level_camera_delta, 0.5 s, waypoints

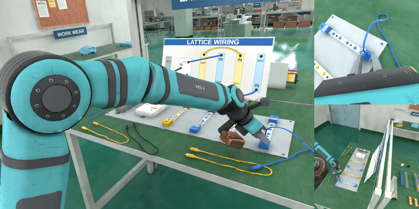R 345 460 707, 62 77 13, 20 0 -98, 26. Camera 503, -3 39 92, 100 9 0

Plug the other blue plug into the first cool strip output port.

R484486496499501502500
